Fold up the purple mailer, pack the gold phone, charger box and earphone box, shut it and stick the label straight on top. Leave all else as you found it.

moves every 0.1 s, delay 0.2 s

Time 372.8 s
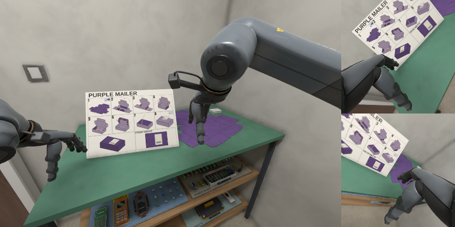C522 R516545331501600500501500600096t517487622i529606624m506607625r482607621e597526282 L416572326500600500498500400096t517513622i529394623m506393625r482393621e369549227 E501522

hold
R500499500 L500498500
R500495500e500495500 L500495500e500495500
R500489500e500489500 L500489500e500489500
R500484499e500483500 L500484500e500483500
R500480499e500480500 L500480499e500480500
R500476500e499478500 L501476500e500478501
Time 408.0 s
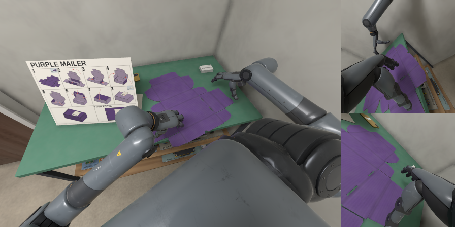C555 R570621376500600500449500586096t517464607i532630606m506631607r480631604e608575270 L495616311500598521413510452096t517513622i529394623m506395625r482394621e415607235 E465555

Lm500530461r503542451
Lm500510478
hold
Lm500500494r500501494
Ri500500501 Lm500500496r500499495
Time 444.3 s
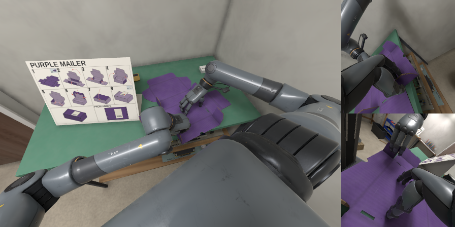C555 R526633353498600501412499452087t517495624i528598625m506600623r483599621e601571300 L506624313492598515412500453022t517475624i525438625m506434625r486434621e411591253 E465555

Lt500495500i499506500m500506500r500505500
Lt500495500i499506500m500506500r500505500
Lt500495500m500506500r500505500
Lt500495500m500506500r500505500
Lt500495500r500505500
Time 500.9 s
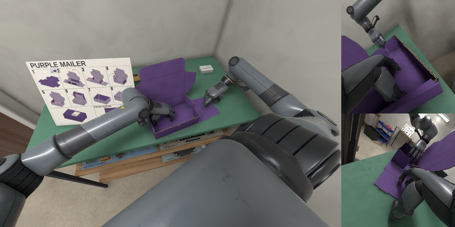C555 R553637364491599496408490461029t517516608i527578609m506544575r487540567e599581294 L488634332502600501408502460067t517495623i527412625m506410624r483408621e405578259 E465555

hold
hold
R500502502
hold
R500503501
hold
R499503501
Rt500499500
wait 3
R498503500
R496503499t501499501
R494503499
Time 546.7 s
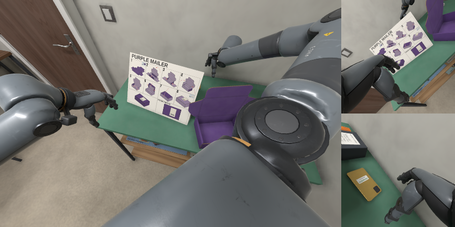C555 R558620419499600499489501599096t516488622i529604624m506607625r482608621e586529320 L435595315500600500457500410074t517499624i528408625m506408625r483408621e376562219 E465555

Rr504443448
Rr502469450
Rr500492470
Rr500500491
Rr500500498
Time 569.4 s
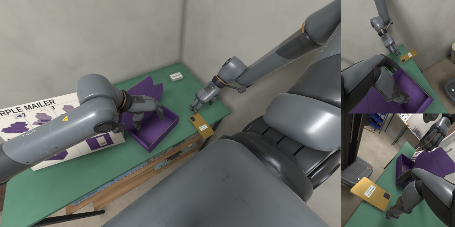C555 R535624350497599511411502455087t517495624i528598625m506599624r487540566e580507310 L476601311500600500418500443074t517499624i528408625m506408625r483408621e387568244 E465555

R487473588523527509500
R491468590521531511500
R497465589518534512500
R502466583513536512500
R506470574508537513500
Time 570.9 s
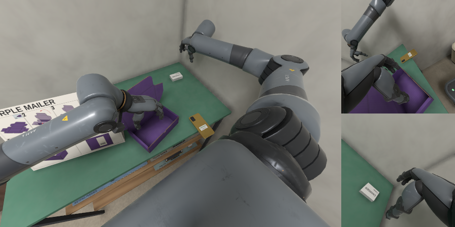C555 R519604433506598519452486586087t517495624i528598625m506599624r487540566e578560328 L476601311500600500418500443074t517499624i528408625m506408625r483408621e387568244 E465555

R483501493493500502500
R492500496497500501500
hold
hold
R500500500
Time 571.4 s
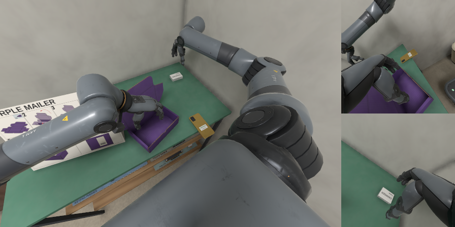C555 R508606428500600500455500589087t517495624i528598625m506599624r487540566e570563332 L476601311500600500418500443074t517499624i528408625m506408625r483408621e387568244 E465555

hold
Lt500501500
Lt500504500i500496500m500497500r501507500
Lt500508500i501491500m500493501r503531491
Lt500512499i501489499m500488500r504549468
Lt500510498m500488500r503543451
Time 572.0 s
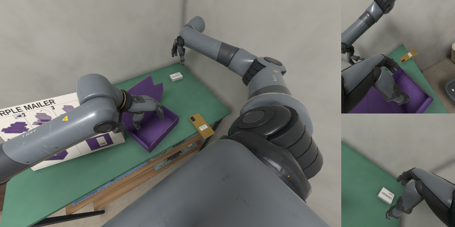C555 R508605428500600500455500589087t517495624i528598625m506599624r487540566e570563332 L476601311500600500418500443078t517501624i528405625m506406625r484411621e387568244 E465555

Li500495498r501523459
Lt500503499
Li500498499r500501493
Lr500500495
L511506502t500497501i500499500m500504500r500499496
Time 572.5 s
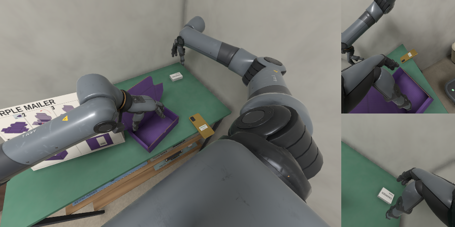C555 R508605428500600500455500589087t517495624i528598625m506599624r487540566e570563332 L476601311500600500418500443096t517512622i529397625m506393625r487460571e387568244 E465555

L530516506500501500500i500499500
L544524510
L549526511500502500500
L550527511
L549526510501502500500
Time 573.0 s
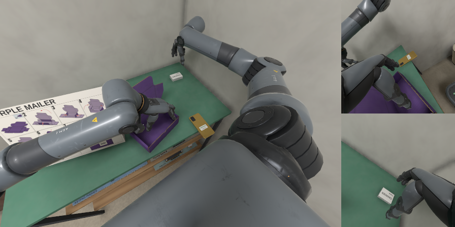C555 R508605428500600500455500589087t517495624i528598625m506599624r487540566e570563332 L490608314500600499417499444096t517510623i529397625m506397625r487460567e394571251 E465555

L548526510
L548526510501501500500
L549526510501502500500
L549526511
L549527511501501499500e544500515
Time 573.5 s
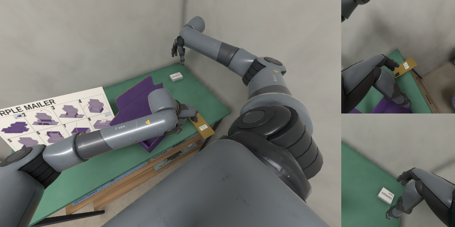C555 R508605428500600500455500589087t517495624i528598625m506599624r487540566e570563332 L516622320499600499416499446096t517510623i529397625m506397625r487460567e415578264 E465555

L547527510501501499500e542486518
L542528510501502499500e541479518
L534528509e538484512
L522522506501501499500e527495504
L509511503
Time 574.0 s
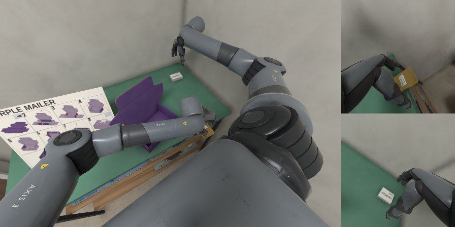C555 R508606428500600500455500589087t517495624i528598625m506599624r487540566e570563332 L540637325500600499414499449096t517510623i529397625m506397625r487460567e438575274 E465555

hold
hold
hold
hold
hold
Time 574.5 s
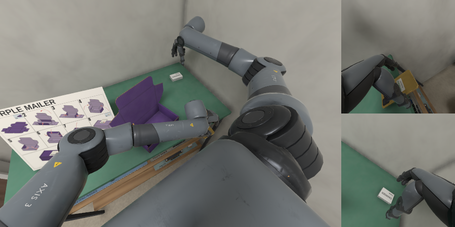C555 R508606428500600500455500589087t517495624i528598625m506599624r487540566e570563332 L544641327500600500413500450096t517510623i529397625m506397625r487460567e445574275 E465555

hold
hold
R498500499 B500500497
R496500499500499500500 L498500499500499500500 B501500494
R494500498 L498500499 B502500489
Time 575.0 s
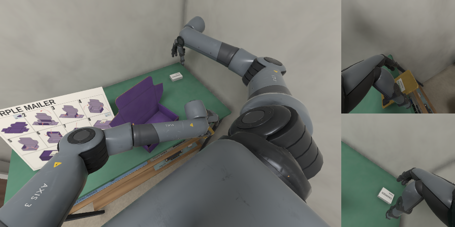C555 R508606428500600500455500589087t517495624i528598625m506599624r487540566e570563332 L544641326500600500413500450096t517510623i529397625m506397625r487460567e445574275 E465555

R493500498500499500500 L497500500500499500500 B502500485
R490500498500498500500 L496500500500498500500 B503500482
R486499497500498500500 L494500500 B503500480
R481499497500497500500 L491500501500497501500 B503500479
R477500496500497500500 L488500502500496500500 B503500479
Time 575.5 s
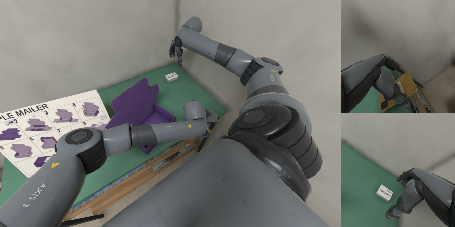C555 R503606427500600500453500588087t517495624i528598625m506599624r487540566e568564333 L543641326500600500415500448096t517510623i529397625m506397625r487460567e443574274 E465555

R474500496500496500500 L488499501501496500500 B504500479
R474500496500496500500 L487500502500496500500 B504500480
R474500496500496500500 L488500502500497500500 B503500482
R476500496500496500500 L488500502500497500500 B502500485
R478499496500497500500 L489499501500497500500 B502500488
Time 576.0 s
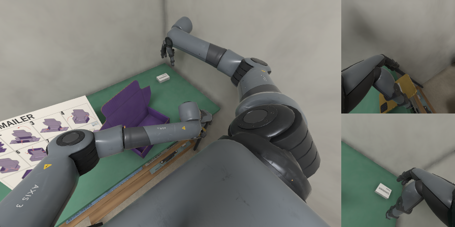C555 R491606425500600500447500585087t517495624i528598625m506599624r487540566e562566335 L537641327500600500418500442096t517510623i529397625m506397625r487460567e438575273 E465555

R481499496500497500500 L490500501500497500500 B502500491
R484500498 L492500501500497500500
R486500498500498500500 L492500502
R488499498 L493500502500498500500
R492499498500499500500
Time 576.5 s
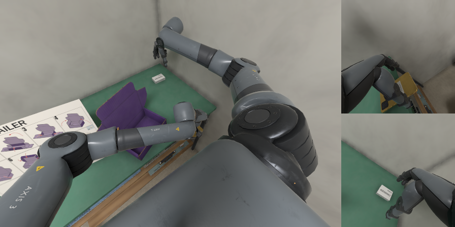C555 R481606423500600500443500582087t517495624i528598625m506599624r487540566e555567337 L531641328500600500422500438096t517510623i529397625m506397625r487460567e434576272 E465555

R496500499 L498500500
L499499500
hold
hold
L500502500t500498501
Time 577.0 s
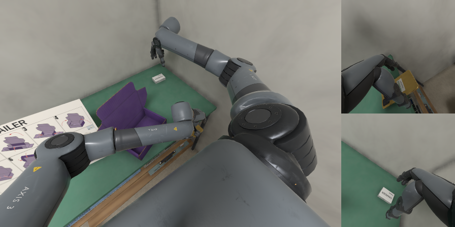C555 R478606423500600500442500581087t517495624i528598625m506599624r487540566e553567338 L530641329500600500422500437096t517510623i529397625m506397625r487460567e432576272 E465555

L503512501i500502500m500502500e507499502
L506523503500501500500e513502501
L505527503i500501500
L502524501500501500500i500496499
L500518500
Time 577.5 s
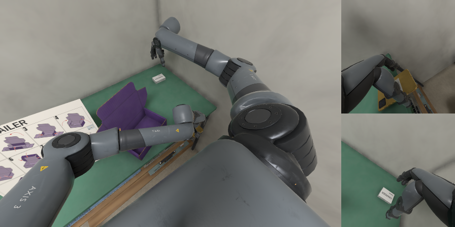C555 R478606423500600500442500581087t517495624i528598625m506599624r487540566e553567338 L531648330500600500422500438091t517508623i528402626m506399625r487460567e435577272 E465555

L500512500
L500506499i500500499
L500502500
hold
Lt500497500i500501500m500502500
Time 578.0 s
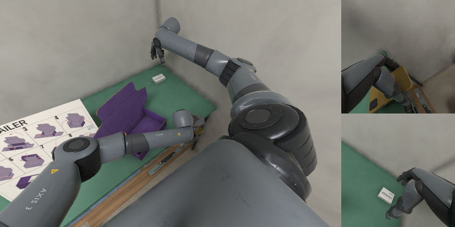C555 R478606423500600500442500581087t517495624i528598625m506599624r487540566e553567338 L532655329500600500421500438092t517508623i528400625m506399625r487460567e439580271 E465555

Lt500491500i499507500m500508500
Lt500488500i499513500m500511500
Lt500489500m500511500
Lt500489500i499511500m500512500
Lt500499500i500501500m500504500
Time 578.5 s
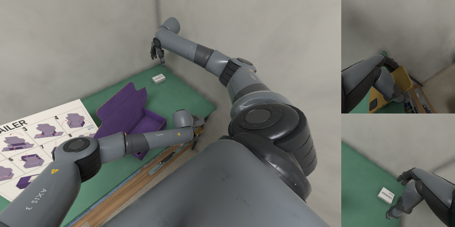C555 R478606423500600500442500581087t517495624i528598625m506599624r487540566e553567338 L532655330500600500422500438073t517498624i528409625m506408625r487460567e439580271 E465555

Lt500487500i500506500m500504499r500500499
Lt501473498i499511500m500509498r500500497
Lt502462496i499517500m500514498
Lt503464496m500515498r500500497
Lt503464495i499519499m500517498r500500497
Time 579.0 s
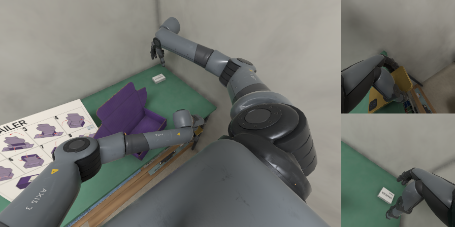C555 R478606423500600500442500581087t517495624i528598625m506599624r487540566e553567338 L532655330500600500422500438068t516496623i527412625m506411624r487460565e439580271 E465555

Lt504468494i498522498m500511498r500500497
Lr500500497
hold
Lt505467494i499518499m500508499r500500497
hold
L500499500
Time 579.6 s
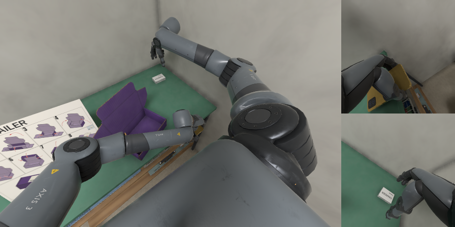C555 R478606423500600500442500581087t517495624i528598625m506599624r487540566e553567338 L532655330500600500422500438057t515491624i527415624m506420623r487459560e439580271 E465555

Lr500499498
hold
hold
L500494499t505467494r500498499
L500488500
L497481504
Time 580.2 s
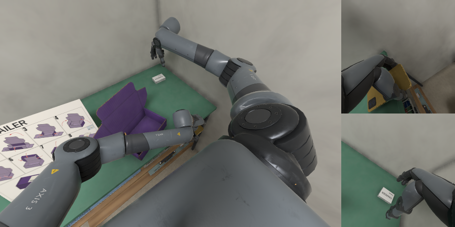C555 R478606423500600500442500581087t517495624i528598625m506599624r487540566e553567338 L532655330500600500422500438057t516491624i527414624m506419624r487459557e439580271 E465555

L493477507
L492480508
L493487508
L497494505
hold
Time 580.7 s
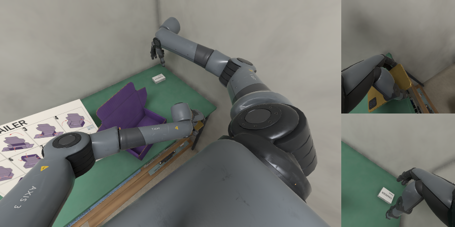C555 R478606423500600500442500581087t517495624i528598625m506599624r487540566e553567338 L529646332500600500422500438058t517491624i527414624m506420624r486457556e435576273 E465555

L500499499
hold
hold
hold
hold
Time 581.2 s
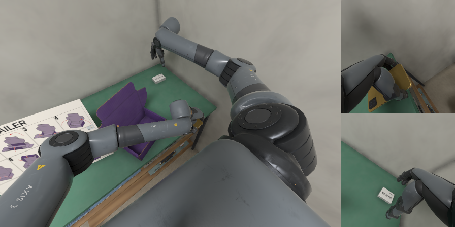C555 R478606423500600500442500581087t517495624i528598625m506599624r487540566e553567338 L528645333500600500421500438058t517491624i527414624m506420624r486457556e435575273 E465555

L500500500
L500501500
hold
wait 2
L491481501501492500500e488487504
L482464502501485500500e477477505
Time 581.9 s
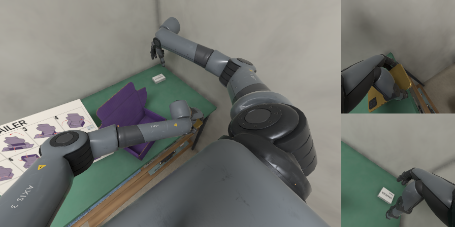C555 R478606423500600500442500581087t517495624i528598625m506599624r487540566e553567338 L528645333500600500422500438058t517491624i527414624m506420624r486457556e435575273 E465555

L478457503501482500500e476480502
L479457502500481500500t503465491i499519498m500513498e480486499
L479457502500481500500t503467492i499516499m500511498e482487499
L478457503500481500500t503469493i499514499m500509499e484486499
L478457504500481501500t503471494i499510500m500503500e486485499
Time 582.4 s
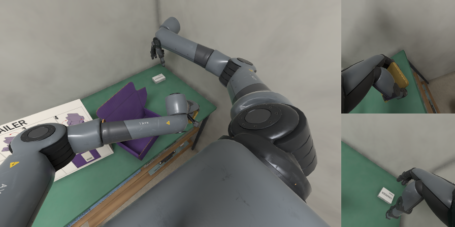C555 R478606423500600500442500581087t517495624i528598625m506599624r487540566e553567338 L520629334500600500439500421047t518487624i526422623m506424623r486457556e426568274 E465555

L477457504500481501500t503476496i500507500m500500501e489484500
L477457504500482500500t502480497i500506501m500498501e490484500
L476457504500481500500t502483497i500505500e491483500
L475457504500481501500t502484498i500505500m500499500
L476457504500482501500t502483498i500507500m500501500
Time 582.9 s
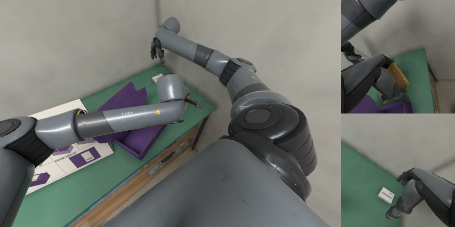C555 R478606423500600500442500581087t517495624i528598625m506599624r487540566e553567338 L508606337501600500470500405047t517488624i526422624m506425624r486457556e418560273 E465555

L478457501500482501500t502476496i500508500m500504499
L485463495500481501500t503472495i500511499m500507498
L503487489500481501500t503470494
L519514486500481500500t503471495e523494510
L518533486500481501500t504472495m500504500e522494509
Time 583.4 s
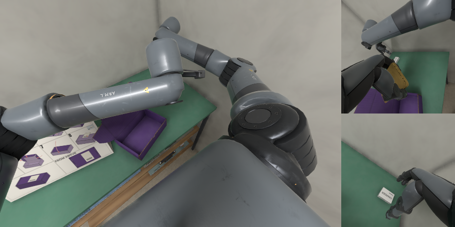C555 R478606423500600500442500581087t517495624i528598625m506599624r487540566e553567338 L496585337500600501505500400048t516488624i526422624m506424624r486457556e416551273 E465555

L505540489500481501500e515504505
L488542493500482501500t503474495i500508500m500503500e502515499
L474541496500482500500t503476496i500507500e493519495
L465538497500481500500i500507500m499502499e487519492
L464536498500481500500t503477496i500507500e488518492
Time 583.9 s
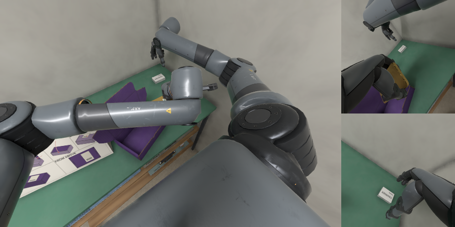C555 R477606423500600500442500581087t517495624i528598625m506599624r487540566e552567338 L499600331500600500539500408047t517488624i526423624m506425624r486457556e423553276 E465555

L463535499500481501500i500507500e487516491
L464535498500482501500i500508500
L466532499500482501500t503475496i500509500m499503500
L469528499500481500500
L475520500500481500500e498509496
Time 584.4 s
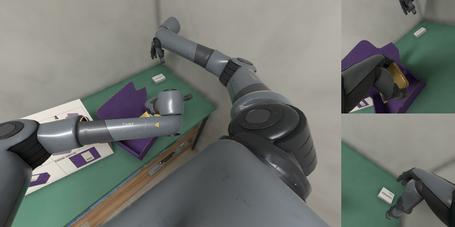C555 R477606423500600500442500581087t517495624i528598625m506599624r487540566e553567338 L481620331500600500568500427048t517488624i526422624m506425623r486457556e416563272 E465555

L481514500500483501500e502497502
L490506501500489501500e502493503
Le501495502
hold
hold
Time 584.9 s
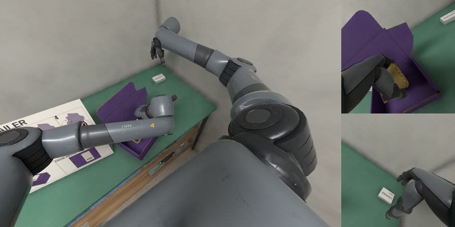C555 R478606423500600500442500581087t517495624i528598625m506599624r487540566e553567338 L469631331500600500587500451048t517488624i526422624m506425624r486457556e416566270 E465555

hold
hold
hold
L501498500
hold
hold
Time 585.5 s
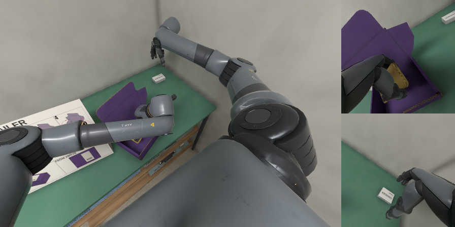C555 R478606423500600500442500581087t517495624i528598625m506599624r487540566e553567338 L469631331500600500587500451048t517488624i526422624m506425624r486457556e416565270 E465555

hold
L497509502496500503500
L495518504491500505500
L495522505489501506500
L496522505490501506500
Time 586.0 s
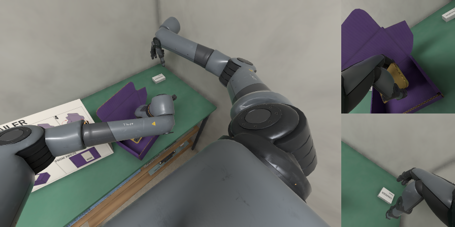C555 R478606423500600500442500581087t517495624i528598625m506599624r487540566e553567338 L468633331497600496587500451048t517488624i526422624m506425624r486457556e417566271 E465555

L497523504490501506500
L498523502490500506500
L499520501492500505500
L500517501494500503500t502476496i500509500m499503500
L500513500i500509500m499503500
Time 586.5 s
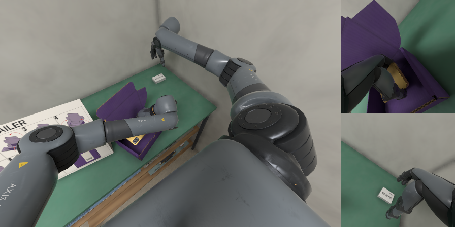C555 R478606423500600500442500581087t517495624i528598625m506599624r487540566e553567338 L466646333486596477587500450048t517488624i526422624m506425624r486457556e428570274 E465555

L500509500i500509500m499503500
L500504500i500510499m499503499
Li500510499m499503499
Li500509499m499503499
Li501508500m499503500
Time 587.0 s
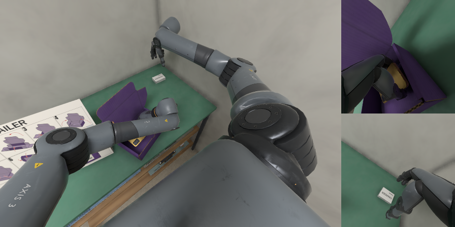C555 R478606423500600500442500581087t517495624i528598625m506599624r487540566e553567338 L466651333485595473587500450048t516488624i526422624m506425624r486457556e433573274 E465555

Lt502482498i501505500m499502500
Lt501494500i500502500m500501500
Lt500501500i500500499m500500499
Lt500501500i500499500m500499500
Lt500501500i500498500m500498500
L500500500t500501500i500497501m500497501
Lt501504499i501494500m500492500r500501502e501496502
Lt501505499i501491500m500489500r500501505
Lt501504500i501491501r500501505
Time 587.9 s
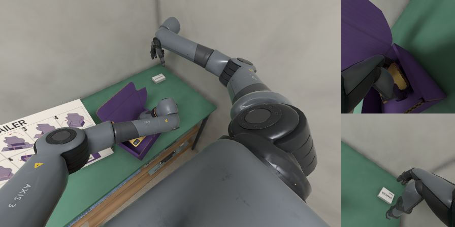C555 R478606423500600500442500581087t517495624i528598625m506599624r487540566e553567338 L466651333485595473586500450054t515492624i527420624m506422624r486457556e433573274 E465555

Lt501501500i500496501m500494500r500501505
Lt501498501i500501501r500501505
Lm500500501r500501504
Lt500502500i500498500m500498500r500501504
Lt500506500i501494500m500496500
